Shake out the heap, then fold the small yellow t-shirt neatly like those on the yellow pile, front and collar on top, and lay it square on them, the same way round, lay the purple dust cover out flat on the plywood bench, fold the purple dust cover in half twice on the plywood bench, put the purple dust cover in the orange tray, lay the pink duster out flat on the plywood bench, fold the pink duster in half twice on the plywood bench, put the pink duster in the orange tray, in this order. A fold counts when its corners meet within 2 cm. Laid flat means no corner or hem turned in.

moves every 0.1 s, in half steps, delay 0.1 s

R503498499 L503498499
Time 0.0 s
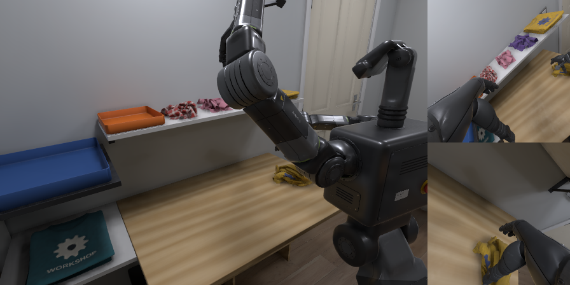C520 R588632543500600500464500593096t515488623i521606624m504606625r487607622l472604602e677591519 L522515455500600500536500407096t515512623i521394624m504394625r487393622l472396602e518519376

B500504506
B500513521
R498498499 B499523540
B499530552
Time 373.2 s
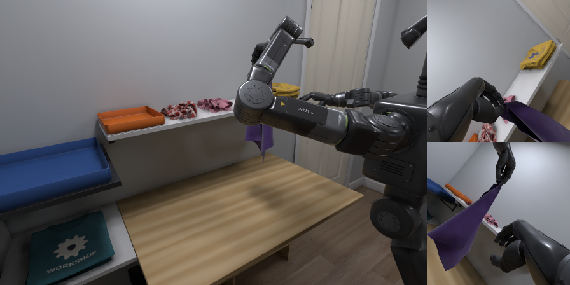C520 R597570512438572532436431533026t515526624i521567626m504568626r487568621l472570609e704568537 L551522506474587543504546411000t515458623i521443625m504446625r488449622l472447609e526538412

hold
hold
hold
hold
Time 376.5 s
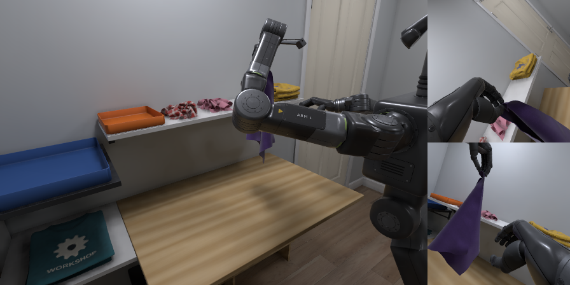C520 R597576512429569514450436559030t515524624i521569626m504570626r487570621l472572609e706581535 L551523506488586549478546414000t515458623i520443625m504446625r488449622l472447609e524543410

R504514500477504511500e511528490 L504498498500522500500
R504514500477506511500e508530491 L505498499500524500500
R505512499477506511500 L503498499500522500500
R505514499477506511500 L503498499500522500500
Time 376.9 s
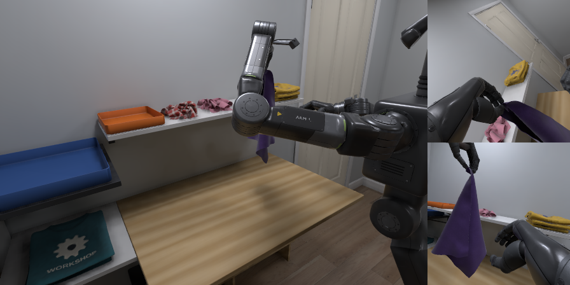C520 R597579511424564506457443570030t515524624i521569626m504570626r487570621l472572609e708586533 L552522506496586550465546419000t515458623i520443625m504446625r488449622l472447609e524545410

R504514500477506511500 L504496498500522500500
R503514499478504513500 L504498498500522500500
R503514499478504513500 L503498499500522500500
R504514500477506511500 L503498499500522500500
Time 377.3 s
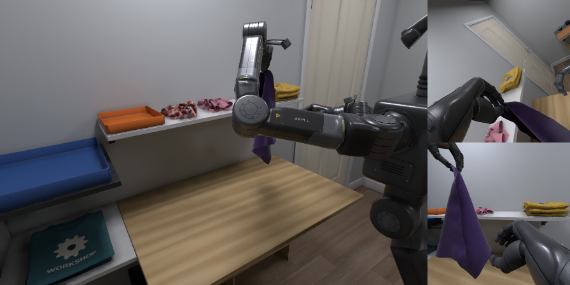C520 R597582511419558498464452580030t515524624i521569626m504570626r487570621l472572609e709592530 L552522506504586550452546425000t515458623i520443625m504446625r488449622l472447609e524547413

R504514500477506511500 L503498499500522500500
R504514498477506511500e507524488 L503498499500522500500
R504514498478504513500 L503498499500522500500
R504514498477504511500 L504498498500522500500
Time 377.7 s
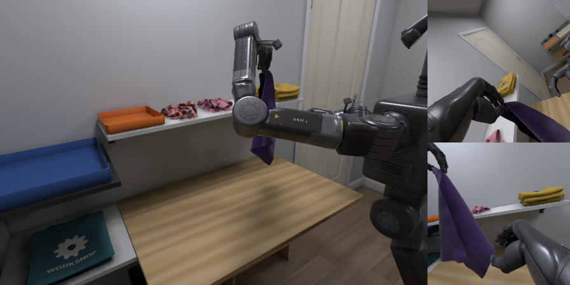C520 R597585511414551493471464589030t515524624i521569626m504570626r487570621l472572609e711598527 L552523506512586549441546434000t515458623i520443625m504446625r488449622l472447609e525549417

R504516500477506511500 L505498499500522500500
R503514499477506511500 L503498499500522500500
R503516499477506511500 L502498501499522502500e507492519
R504514498478506513500 L503498499499522502500
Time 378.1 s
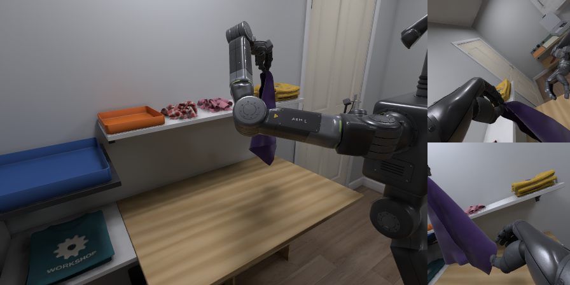C520 R597588511410542488477477595030t515524624i521569626m504570626r487570621l472572609e713604524 L553523506520586547431546444000t515458623i520443625m504446625r488449622l472447609e526549421

R504514498478504513500 L503496499500522500500
R504516498477504511500 L504498500500522500500
R504514500478506510500 L504498500500520500500
R503512499483504508500e506514487 L504498500500516500500
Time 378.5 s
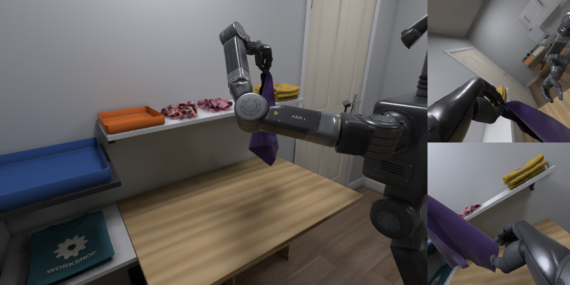C520 R597591511406532485482491598030t515524624i521569626m504570626r487570621l472572609e714610519 L553523506527586543423546455000t515458623i520443625m504446625r488449622l472447609e528548426

R503508499489502507500 L503496499500512500500
R503502499493502503500
R504500498
R502498497
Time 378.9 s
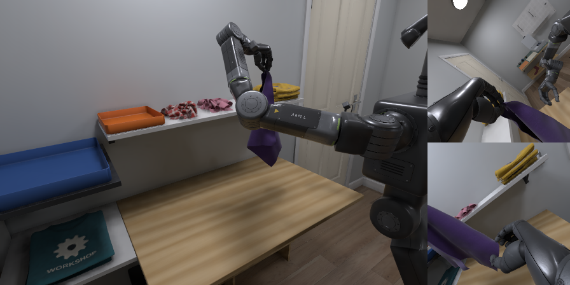C520 R598593511405526485484500599030t515524624i521569626m504570626r487570621l472572609e715612517 L553523506531586540420546462000t515458623i520443625m504446625r488449622l472447609e529547429

L502498497500502500500
hold
hold
hold
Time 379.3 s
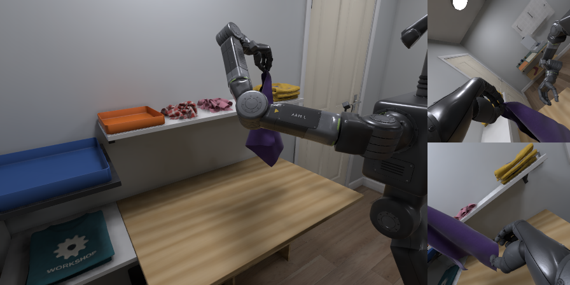C520 R598593511405526485485500599030t515524624i521569626m504570626r487570621l472572609e715612517 L553523506531586540419546463000t515458623i520443625m504446625r488449622l472447609e529547429

hold
hold
hold
hold
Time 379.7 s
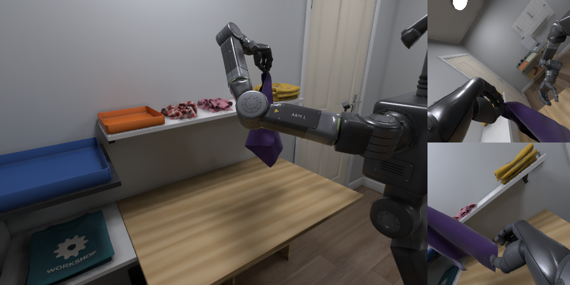C520 R598593511405526485485500599030t515524624i521569626m504570626r487570621l472572609e715612517 L553523506531586540419546463000t515458623i520443625m504446625r488449622l472447609e529547429

hold
hold
hold
hold
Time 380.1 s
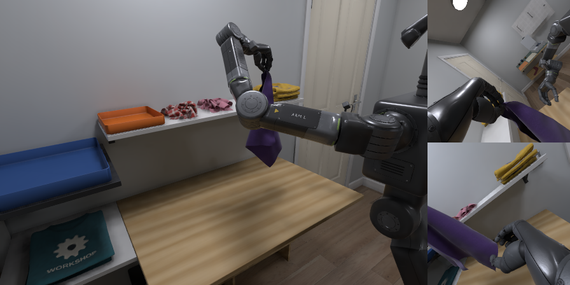C520 R598593511405526485485500599030t515524624i521569626m504570626r487570621l472572609e715612517 L553523506531586540419546463000t515458623i520443625m504446625r488449622l472447609e529547429

hold
hold
hold
hold
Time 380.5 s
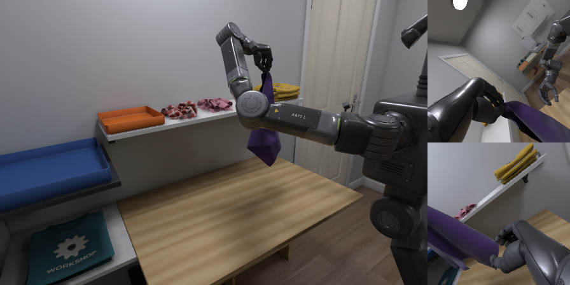C520 R598593511405526485485500599030t515524624i521569626m504570626r487570621l472572609e715612517 L553523506531586540419546463000t515458623i520443625m504446625r488449622l472447609e529547429

hold
hold
hold
hold
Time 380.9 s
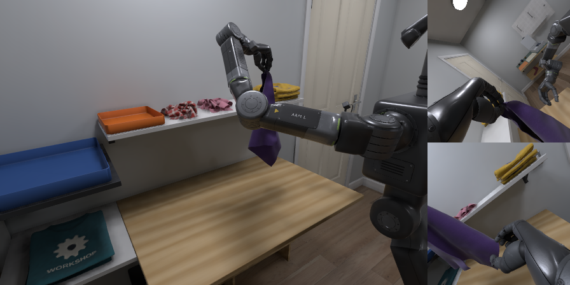C520 R598593511405526485485500599030t515524624i521569626m504570626r487570621l472572609e715612517 L553523506531586540419546463000t515458623i520443625m504446625r488449622l472447609e529547429

hold
hold
hold
hold
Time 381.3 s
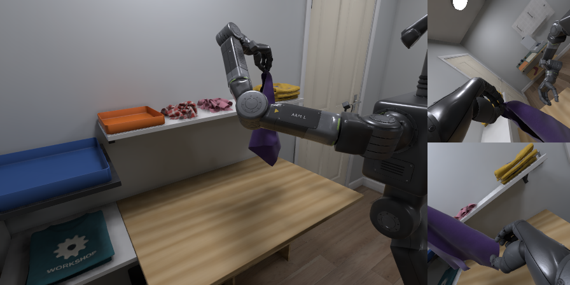C520 R598593511405526485485500599030t515524624i521569626m504570626r487570621l472572609e715612517 L553523506531586540419546463000t515458623i520443625m504446625r488449622l472447609e529547429

hold
hold
hold
hold
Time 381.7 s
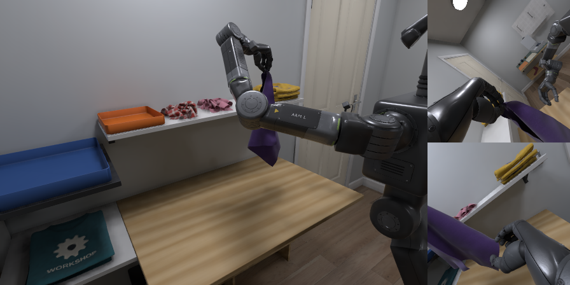C520 R598593511405526485485500599030t515524624i521569626m504570626r487570621l472572609e715612517 L553523506531586540419546463000t515458623i520443625m504446625r488449622l472447609e529547429

hold
hold
hold
hold
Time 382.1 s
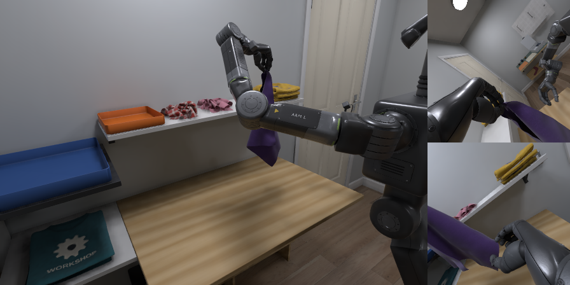C520 R598593511405526485485500599030t515524624i521569626m504570626r487570621l472572609e715612517 L553523506531586540419546463000t515458623i520443625m504446625r488449622l472447609e529547429

hold
hold
hold
hold
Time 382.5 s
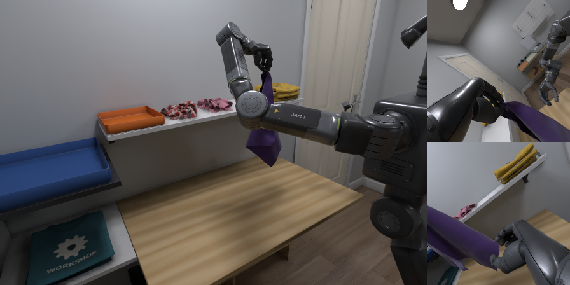C520 R598593511405526485485500599030t515524624i521569626m504570626r487570621l472572609e715612517 L553523506531586540419546463000t515458623i520443625m504446625r488449622l472447609e529547429

hold
hold
hold
hold
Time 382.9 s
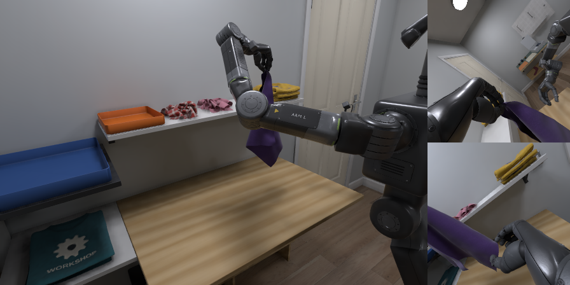C520 R598593511405526485485500599030t515524624i521569626m504570626r487570621l472572609e715612517 L553523506531586540419546463000t515458623i520443625m504446625r488449622l472447609e529547429

hold
hold
hold
hold
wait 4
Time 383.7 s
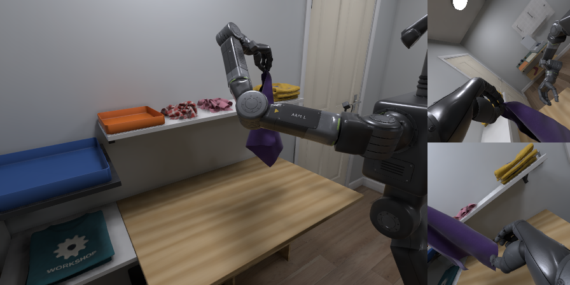C520 R598593511405526485485500599030t515524624i521569626m504570626r487570621l472572609e715612517 L553523506531586540419546463000t515458623i520443625m504446625r488449622l472447609e529547429

hold
hold
hold
hold
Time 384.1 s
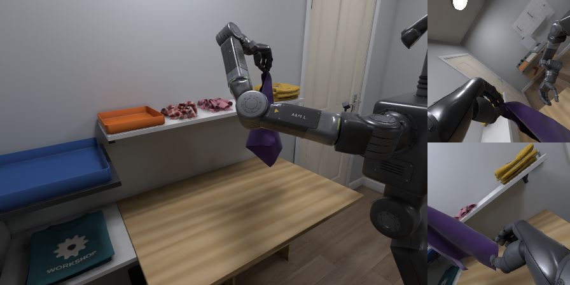C520 R598593511405526485485500599030t515524624i521569626m504570626r487570621l472572609e715612517 L553523506531586540419546463000t515458623i520443625m504446625r488449622l472447609e529547429

hold
hold
hold
hold
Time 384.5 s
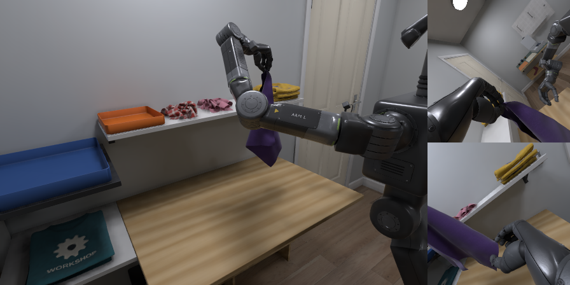C520 R598593511405526485485500599030t515524624i521569626m504570626r487570621l472572609e715612517 L553523506531586540419546463000t515458623i520443625m504446625r488449622l472447609e529547429

hold
hold
hold
hold
hold
